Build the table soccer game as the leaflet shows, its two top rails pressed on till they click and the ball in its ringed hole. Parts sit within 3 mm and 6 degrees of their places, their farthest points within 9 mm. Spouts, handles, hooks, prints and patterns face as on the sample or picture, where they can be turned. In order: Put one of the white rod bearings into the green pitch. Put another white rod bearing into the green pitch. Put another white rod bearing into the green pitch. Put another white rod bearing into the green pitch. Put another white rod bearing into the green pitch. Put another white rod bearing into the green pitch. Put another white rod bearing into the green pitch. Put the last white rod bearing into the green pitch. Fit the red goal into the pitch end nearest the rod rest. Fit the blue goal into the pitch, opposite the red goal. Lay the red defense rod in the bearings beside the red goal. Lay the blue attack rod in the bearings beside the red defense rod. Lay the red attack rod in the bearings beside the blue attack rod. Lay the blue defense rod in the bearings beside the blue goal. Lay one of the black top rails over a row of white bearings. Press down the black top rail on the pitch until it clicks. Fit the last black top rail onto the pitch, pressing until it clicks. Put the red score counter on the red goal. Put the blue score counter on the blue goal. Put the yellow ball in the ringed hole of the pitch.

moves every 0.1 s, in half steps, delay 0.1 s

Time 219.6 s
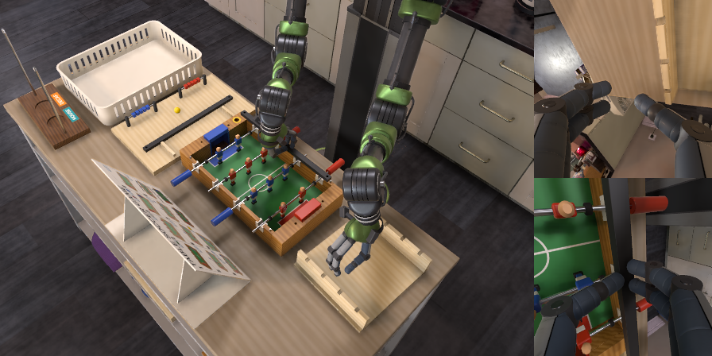C551 R515762500539583539560444558004t500492641i512513647m488513647e518725573 L545747387465581453584550523025t500521645i512479647m488479646e580718487

R511520513
hold
hold
R501500504
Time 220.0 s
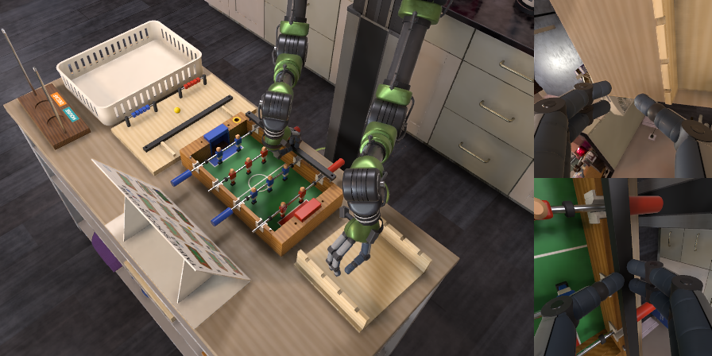C551 R517766502541581542558441557004t500492641i512513647m488513647e518726574 L545747387465581453584550523025t500521645i512479647m488479646e580718487

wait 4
R499498504
hold
hold
hold
R499498503497500503500
R499498503496502506500
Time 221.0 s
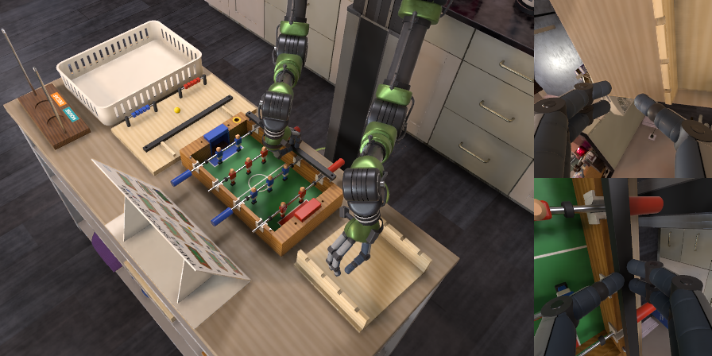C551 R517766503541581541558442557004t500492641i512513647m488513647e518726574 L545747387465581453584550523025t500521645i512479647m488479646e580718487

R499500503494502508500
R501500504492502509500
hold
hold
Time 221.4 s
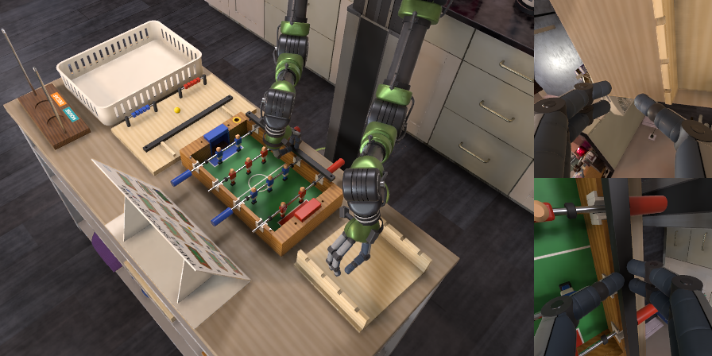C551 R517766503538584538561446558004t500492641i512513647m488513647e519727576 L545747387465581453584550523025t500521645i512479647m488479646e580718487

hold
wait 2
R501500502
R501502502
R501506502
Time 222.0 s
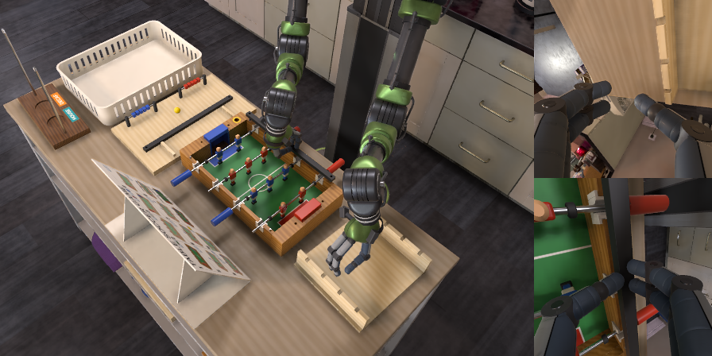C551 R517766503538585538562447558004t500492641i512513647m488513647e519727576 L545747387465581453584550523025t500521645i512479647m488479646e580718487

R501508502
R501512502
R501512502
R501514502
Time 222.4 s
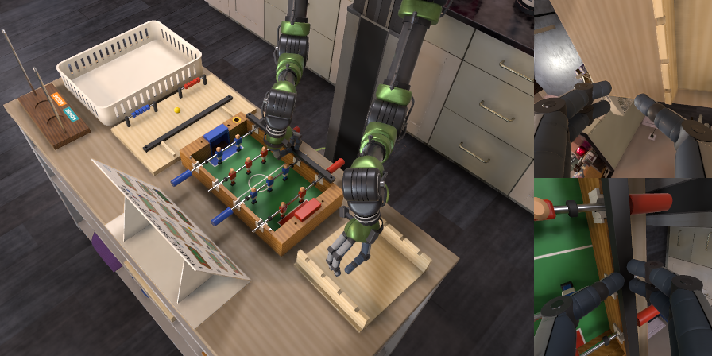C551 R517768502538585538562447558004t500492641i512513647m488513647e519727576 L545747387465581453584550523025t500521645i512479647m488479646e580718487

R499514503
hold
hold
hold
